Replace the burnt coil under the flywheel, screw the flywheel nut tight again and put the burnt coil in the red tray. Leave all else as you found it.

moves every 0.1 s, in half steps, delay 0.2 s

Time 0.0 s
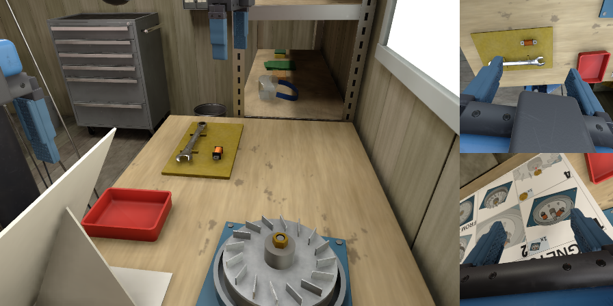C531 R443543310500600500540500591094e379509351 L501534410500600500460500408094e435501447

hold
R495504508
R489510516
R478520534
R467530554 L498498501
R459538568
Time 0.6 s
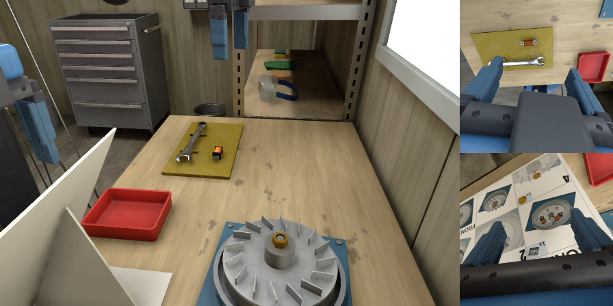C531 R440547315500600500540500592094e376512354 L501534410500600500460500408094e435501447

R457542576
R462540585
R469534590
R480528593
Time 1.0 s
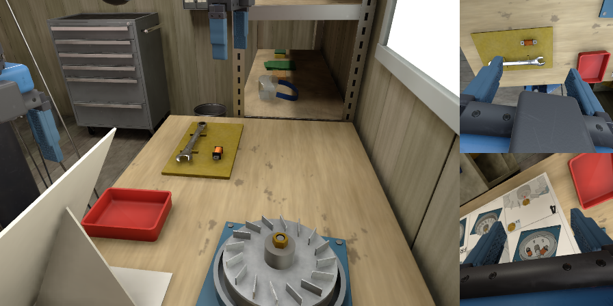C531 R432555330500600500540500591094e363518365 L501534410500600500460500408094e435501447

R490522597
R498514599
R508506600
R516498595
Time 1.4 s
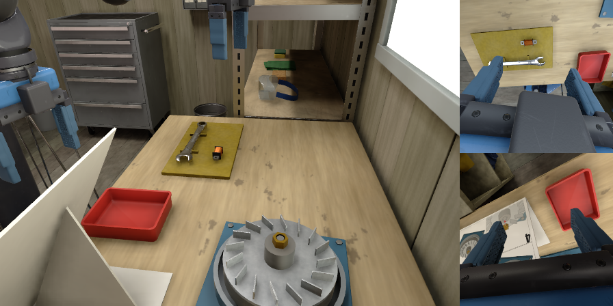C531 R429560352500600499540501591094e355521373 L501534410500600500460500408094e435501447

R522494589
R521494571
R516496546
R510496524
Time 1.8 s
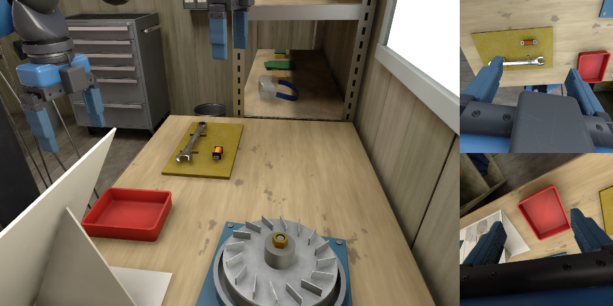C531 R433559372500600499540501591094e356521376 L501534410500600500460500408094e435501447

hold
hold
hold
hold
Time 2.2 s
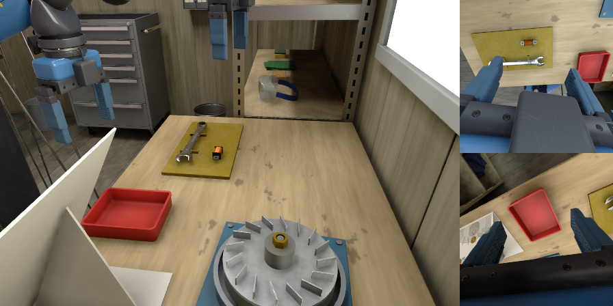C531 R434559374500600500540500591094e357521377 L501534410500600500460500409094e435501447

hold
B503501503
B508504507
B513506511
B518508515
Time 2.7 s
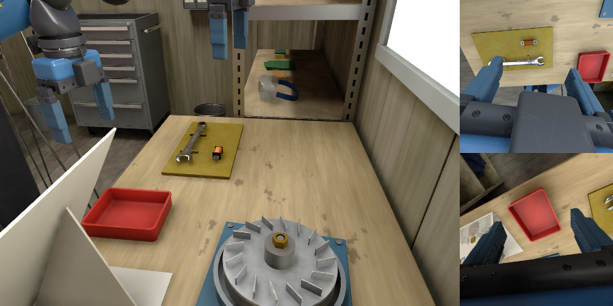C531 R435558374500600500540500592094e359521377 L501534411500600500460500408094e436501448

B523510519
B526513522
B528514524
B531515526
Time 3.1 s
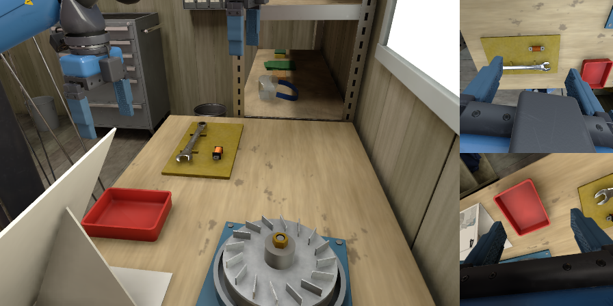C531 R448559379500600500535500594094e373521378 L512534419500600500465500406094e446501453

B532515527
B532515527
B531515527
B530514526
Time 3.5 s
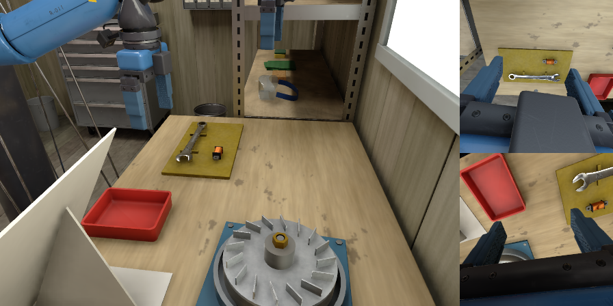C531 R467559389500600500527500596094e393521381 L528534434500600500473500404094e459501463

B528513524
B525512521
B521510518
B517508515
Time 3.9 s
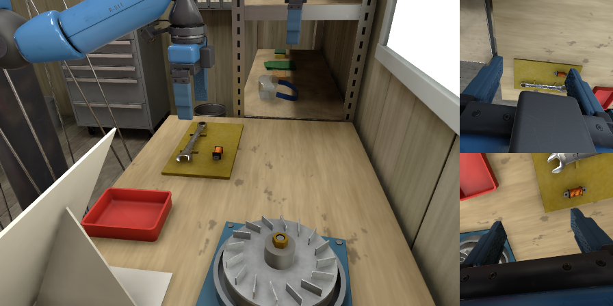C531 R485559399500600500520500598094e411521386 L542534449500600500480500402094e471501472

B512505511
B507503506
hold
hold
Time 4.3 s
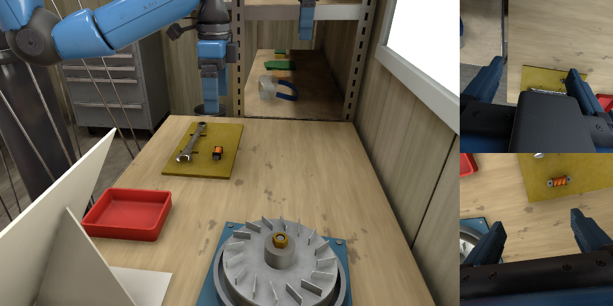C531 R494559405500600500516500599094e418521388 L549534457500600500484500401094e475501476

hold
hold
hold
hold
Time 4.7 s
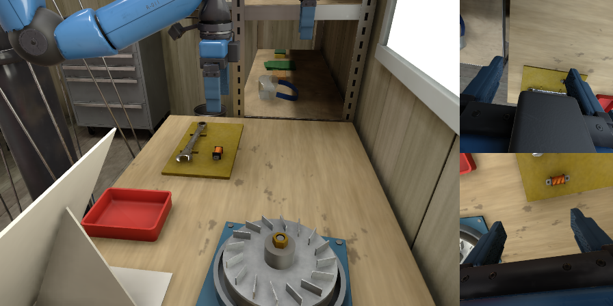C531 R493559405500600500516500599094e418521388 L549534457500600500484500401094e475501476

R500500500500546500500 L500520500
R500500500500592500500 L500538500
R498498501500608500500 L498544501
R498500501500602500500 L498540501
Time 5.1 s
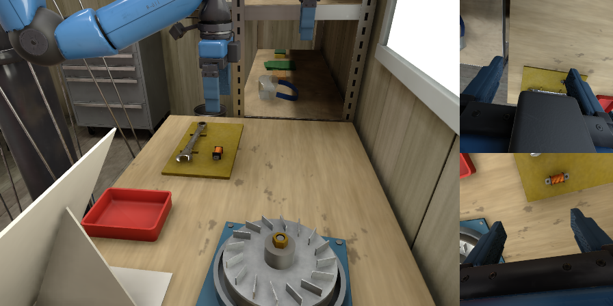C531 R494559405500600500539500592094e418521388 L549537457500600500484500401094e475502476

R494506508500568500500 L500524500
R488512516500534500500 L500508500
R477522529500524500500
R470530540500528500500
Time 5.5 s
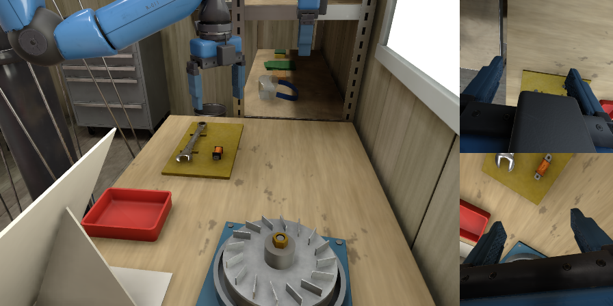C531 R493560406500600500585500552094e417521388 L549544457500600500484500401094e473502477

R464534543500532500500
R464534543500534500500
R465534545502534499500
R465534545502532499500
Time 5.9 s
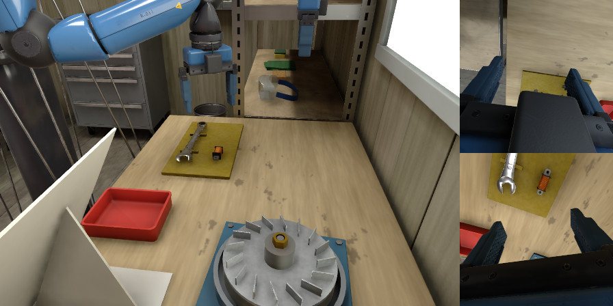C531 R486566415500600500595500532094e412522388 L549544457500600500484500401094e473503477

R465534545500532500500
R465534545500534500500
R467534545502534499500
R468532542502530499500
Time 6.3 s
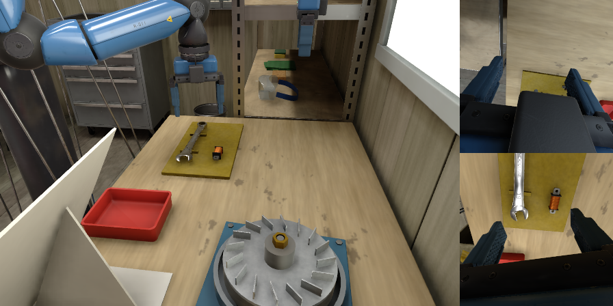C531 R479574425500600499600500507094e408522388 L549544457500600500484500401094e473503477

R474524532500524500500
R483516519500516500500
R493508510
hold
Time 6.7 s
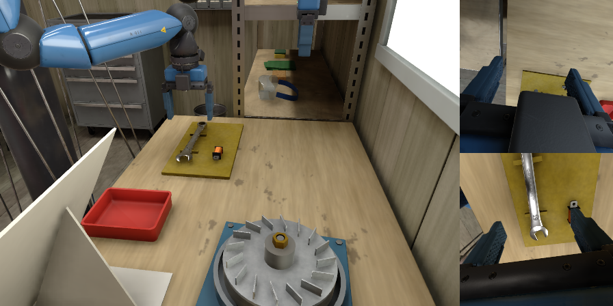C531 R473580433500600499599500486094e407522388 L549544457500600500484500401094e473503477

hold
hold
R500510508500502500460
R503524518500502500460
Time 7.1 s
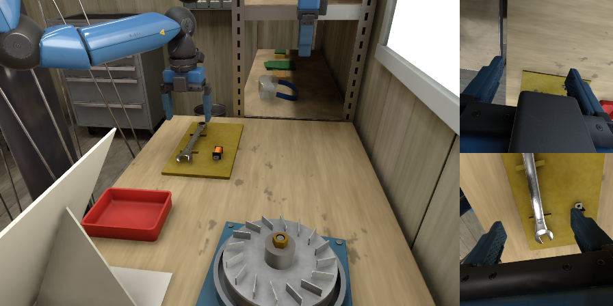C531 R472581434500600500599500484094e406522388 L549544457500600500484500401094e473503477

R507544523500500500460
R506560521
R502564514
R502558506502500499464
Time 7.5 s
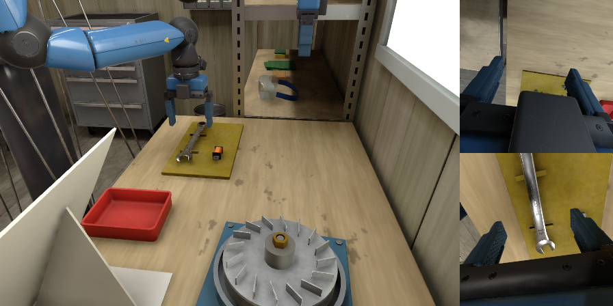C531 R473591438500600499599500484079e410522391 L549544457500600500484500401094e473503477

R500542500
R498528499
R498512501
R500502500
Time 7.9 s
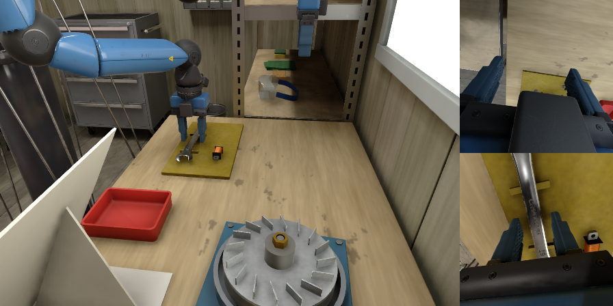C531 R473601439500600500599500484043e412521392 L549544457500600500484500401094e473503477

hold
R500500500
R500500500500500500460
R500500500500500500460
R500498500500500500460
hold
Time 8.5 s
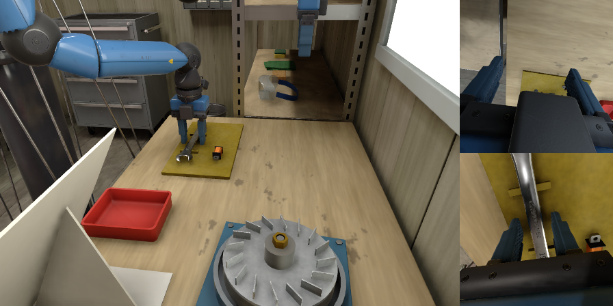C531 R473601439500600500599500484043e412521392 L549544457500600500484500401094e473503477

R498500501500500500462
hold
hold
hold
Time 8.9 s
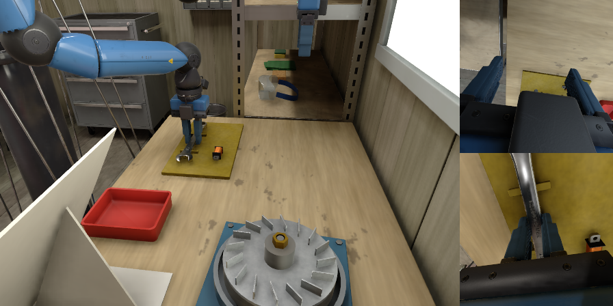C531 R473601439500600500599500484019e412521392 L549544457500600500484500401094e473503477

R500498500
R500486500
R500468500
R502448491
R505438480
R510448456500498500500
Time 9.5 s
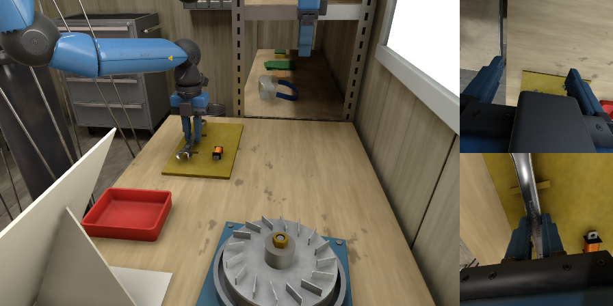C531 R473596438500600500599500484019e410522391 L549544457500600500484500401094e473503477

R516464431499496498500
R521474413499496498500
R524476402498496501500
R527476397498494501500
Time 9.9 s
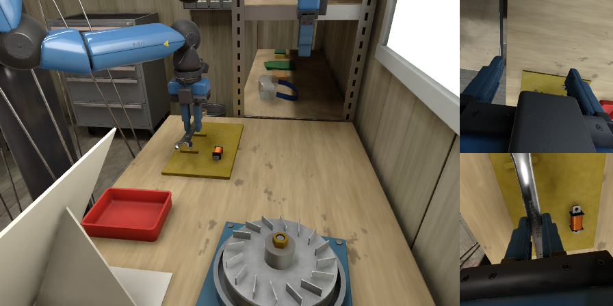C531 R476586427501600501599499486019e405522386 L549544457500600500484500401094e473503477

R527476397498494499500
R525476397498496499500
R525476397498496499500
R525476397498494499500
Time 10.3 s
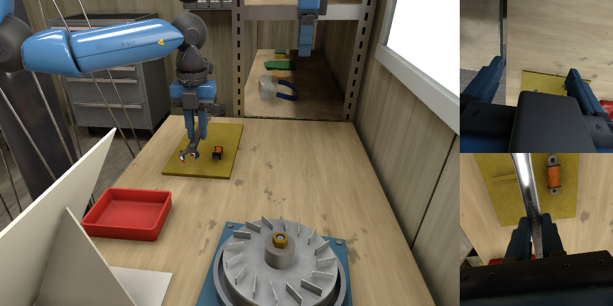C531 R481581404501600501599499490019e403522385 L549544457500600500484500401094e473503477

R527476397499494498500
R527474397499494498500
R527474397
R527474397498496499500
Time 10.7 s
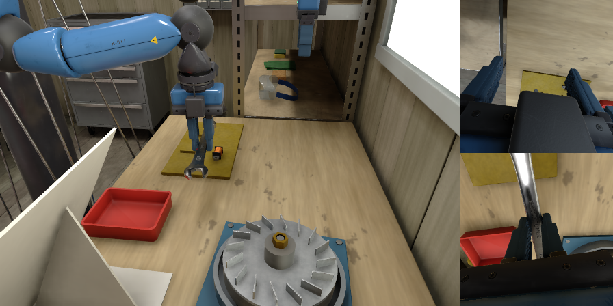C531 R487576382502600501600498494019e407522384 L549544457500600500484500401094e473503477

R525476397498494501500
R526476401498494501500
R524478408498496499500
R518484431
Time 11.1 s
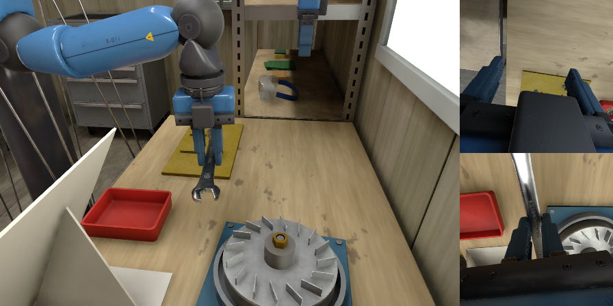C531 R492571359502600501600498498019e416521380 L549544457500600500484500401094e473503477

R511488457498498499500
R505492480
hold
hold
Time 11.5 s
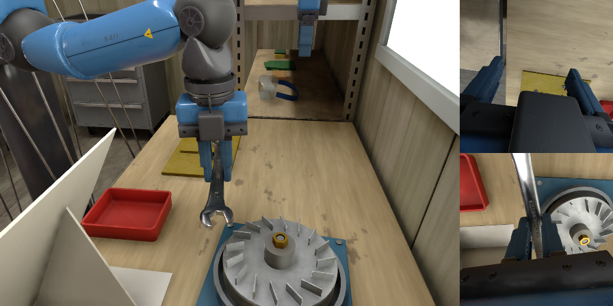C531 R495568346503600500600497500019e420520376 L549544457500600500484500401094e473503477

R501498502
hold
hold
R510504507
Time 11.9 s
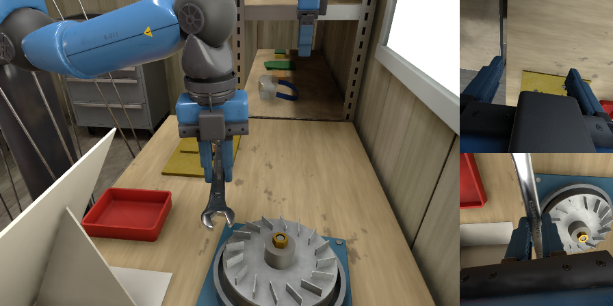C531 R495568346503600500600497500019e421520376 L549544457500600500484500401094e473503477

R521512517
R540524532
R556534544500498500500
R561536547
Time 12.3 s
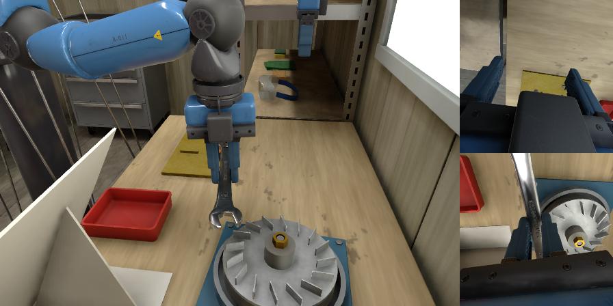C531 R501571350503600500600497500019e424519376 L549544457500600500484500401094e473503477

R558532542
R543530521
R529528500
R515518487
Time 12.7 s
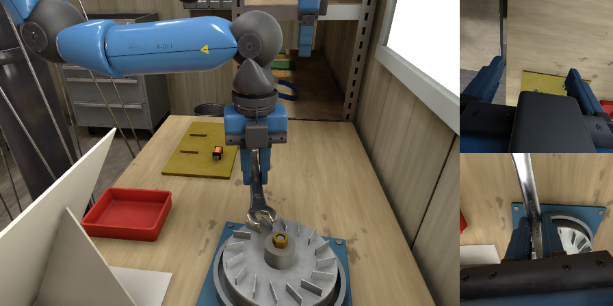C531 R513580358502600500600498500019e433516377 L549544457500600500484500401094e473503477

R507508481
R505500480
R504498484
hold
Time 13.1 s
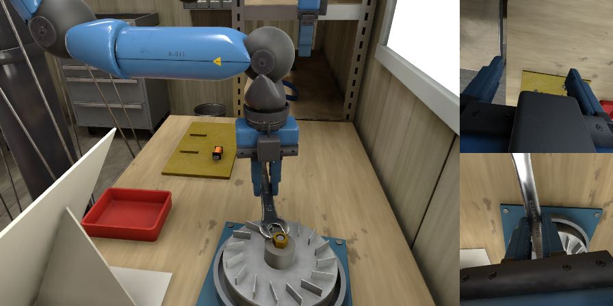C531 R515582354503600500600497500019e437515375 L549544457500600500484500401094e473503477

R499498498
hold
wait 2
R500498494
R503498489
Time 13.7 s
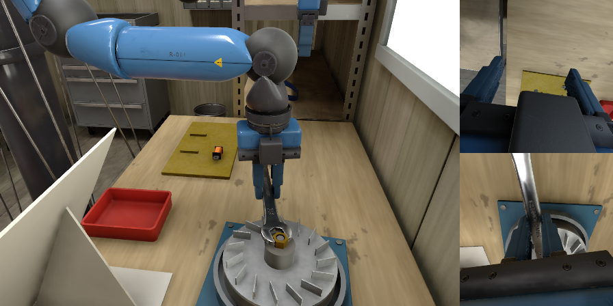C531 R516582353503600500600497501019e437514374 L549544457500600500484500401094e473503477

R504498486
R503498489500498500500
R496498493500494500500
R490498494500488500500
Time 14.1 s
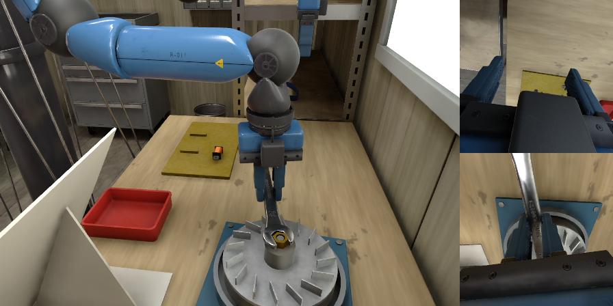C531 R516582351503600500600497501019e438514373 L549544457500600500484500401094e473503477

R484498494498480501500
R477498492498472501500
R470498490498464501500
R467498486498460501500
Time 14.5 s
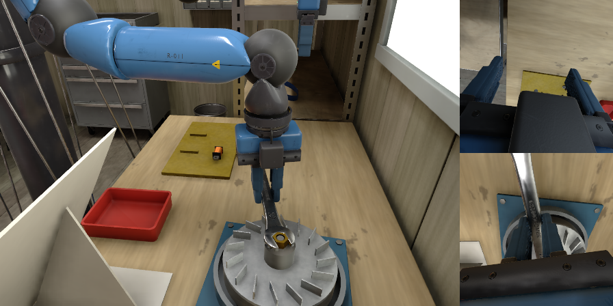C531 R513582351503600501599497513019e436515374 L549544457500600500484500401094e473503477

R467498485498458501500
R467498480498458501500
R469498478498458501500
R471498477498460501500
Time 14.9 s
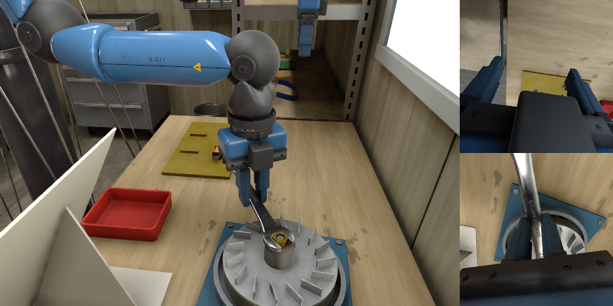C531 R506582348502600502591497540019e430517374 L549544457500600500484500401094e473503477

R477498477498464501500
R481498478498468501500
R486498479500474500500
R491498484499480498500
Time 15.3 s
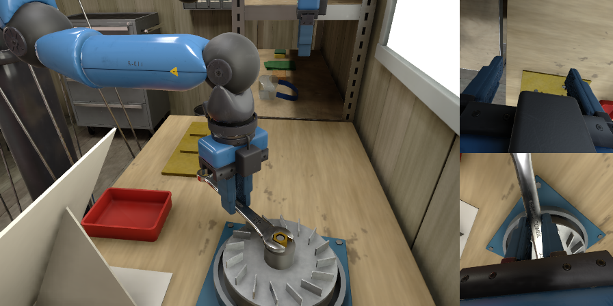C531 R501582345502600502578497562019e426518374 L549544457500600500484500401094e473503477

R497498488498490499500
R500498494498496501500
R503498497
hold
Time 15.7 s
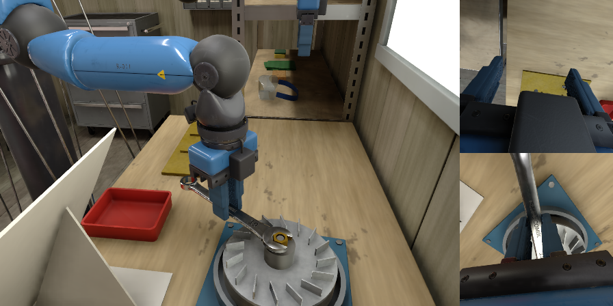C531 R498582343501600502570497571019e425519374 L549544457500600500484500401094e473503477

R502498499
R491496505
R477494513
R466494528500504500500
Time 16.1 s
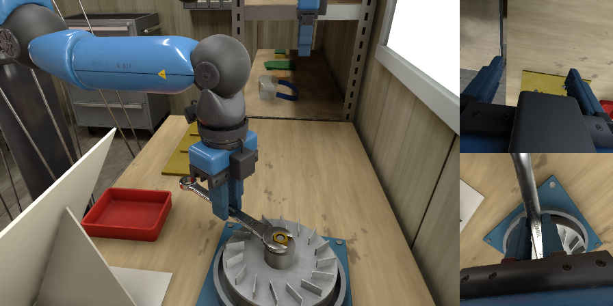C531 R497582343501600502570498571019e424519374 L549544457500600500484500401094e473503477

R465494545500510500500
R470500569500516500500
R475506588500524500500
R478508600500528500500
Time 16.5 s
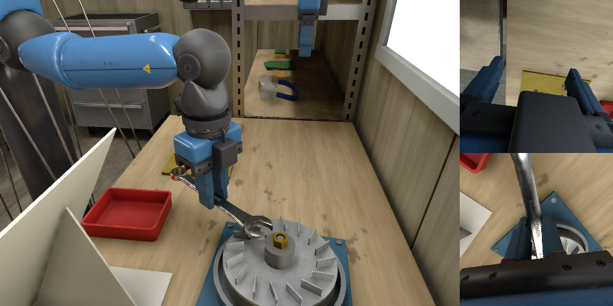C531 R491581353502600502575498566019e415521379 L549544457500600500484500401094e473503477

R478508606501532502500
R479510608502532501500
R477510608502532499500
R477508608502532499500
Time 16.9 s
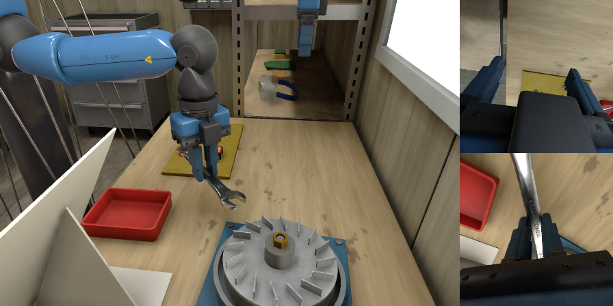C531 R486584378501600501590499544019e406522384 L549544457500600500484500401094e473503477

R477508610502532501500
R479508610501532502500
R477510610501532502500
R477510610502532499500
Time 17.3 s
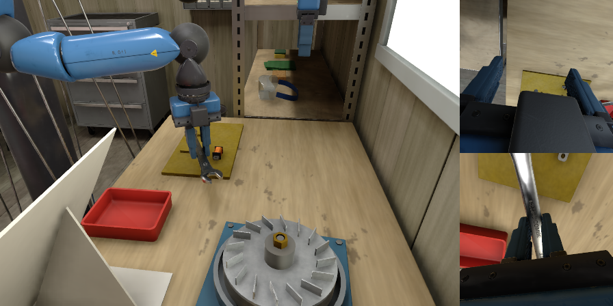C531 R481585399501600500597499524019e402522385 L549544457500600500484500401094e473503477

R477508608502532499500
R479508608502532501500
R480510605502532501500
R482518590501526502500
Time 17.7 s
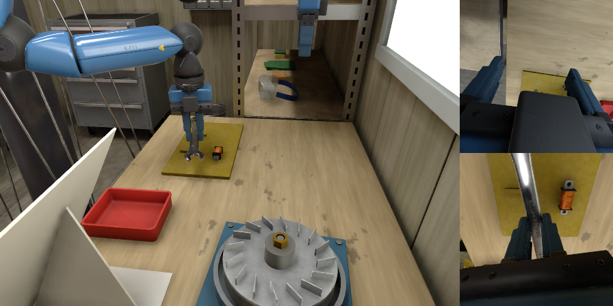C531 R476588423501600500600499499019e405522386 L549544457500600500484500401094e473503477

R487528570500520500500
R493540541502512499500
R498548515
R501540502
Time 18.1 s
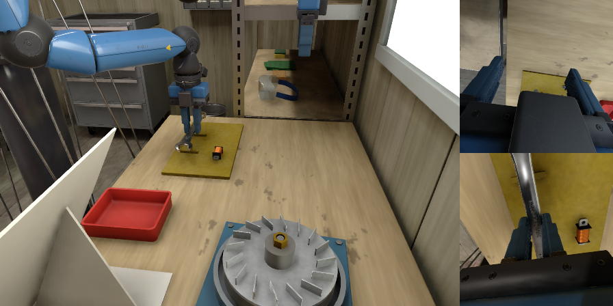C531 R473594438500600499599500484019e410522391 L549544457500600500484500401094e473503477

R500528500500502500500
R500514500
hold
hold
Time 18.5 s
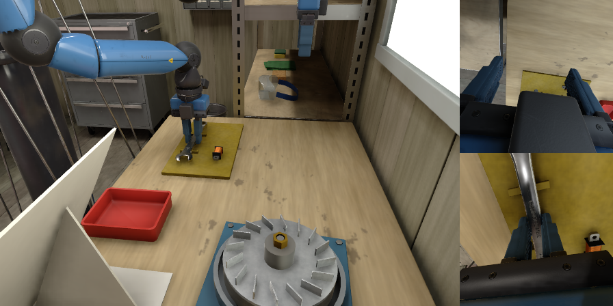C531 R473601438500600500599500483019e412521392 L549544457500600500484500401094e473503477

R500500500500498500523
hold
hold
hold
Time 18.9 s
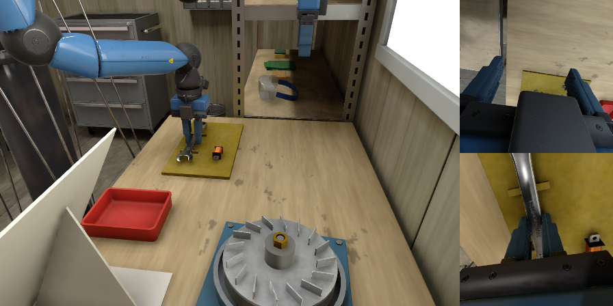C531 R473601439500600500599500484019e412521392 L549544457500600500484500401094e473503477

hold
hold
R498492501
R498476501
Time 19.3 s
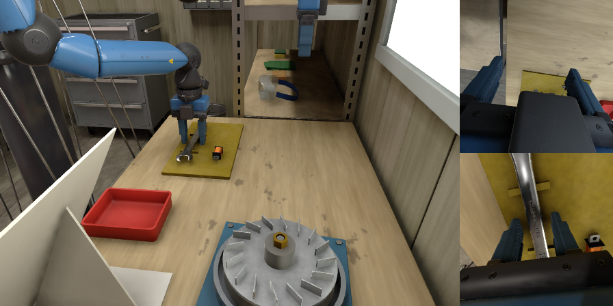C531 R473601439500600500599500484042e412521392 L549544457500600500484500401094e473503477

R502458493500502500500
R507446481500506500500
R516450460500510500486
R525468435500514500500
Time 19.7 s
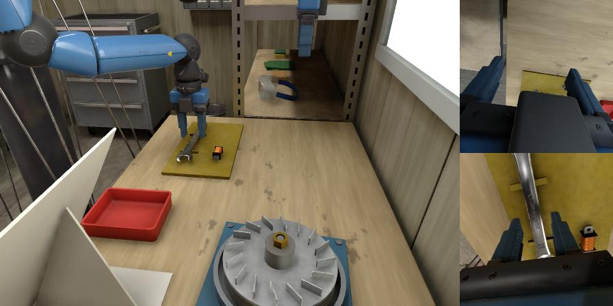C531 R474591436500600500598500481042e410522390 L549544457500600500484500401094e473503477

R532482414500518500500
R537484404500522500500
R542484399498522501500
R541484395498522501500
